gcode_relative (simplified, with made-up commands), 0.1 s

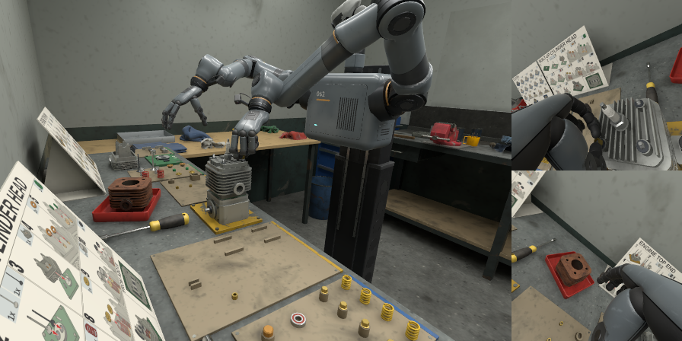R 526 -330 232, -2 0 -100, 99 -10 -2, 96, tips 17 -21 118, 30 113 120, 6 114 121, -19 114 117. L 518 -9 180, 0 0 -100, -89 -46 1, 0, tips 17 -34 107, 25 -56 108, 6 -44 65, -13 -41 58. Base. Camera 977 584 379, -62 -73 -29, -77 64 4

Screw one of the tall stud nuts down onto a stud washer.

T2 G91 G1 X1.5 Y-0.5 Z0.2 A0.0 B-0.1 C-12.1 S0.0
T2 M100 (thumb) -0.9 -1.1 0.0
T2 M100 (index) -1.0 1.0 0.0
T2 M100 (middle) 0.0 0.0 -1.0
